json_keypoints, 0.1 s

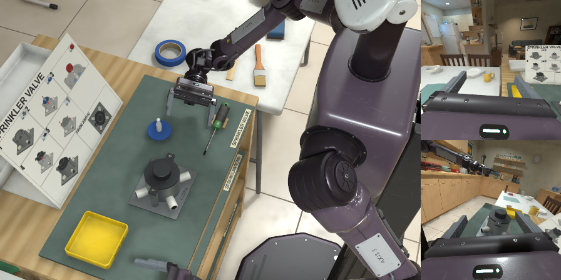R 473 -99 168, -23 97 -7, 93 24 27, 110. L 389 439 269, 99 13 -7, 12 -98 -12, 110. Base. Camera 91 801 1434, 19 -55 -81, -94 -35 1
{"right": {"points": [499.7, -216.0, 176.6, 412.1, -114.8, 149.8, 533.2, -84.0, 185.4]}, "left": {"points": [269.9, 422.7, 277.5, 396.4, 374.5, 260.8, 380.6, 502.5, 276.8]}, "base": [0.0, 0.0, 0.000]}

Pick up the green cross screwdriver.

{"right": {"points": [498.9, -216.9, 176.9, 411.3, -115.7, 150.0, 532.4, -84.9, 185.9]}, "left": {"points": [268.8, 421.9, 277.9, 395.4, 373.7, 261.4, 379.5, 501.8, 277.5]}}
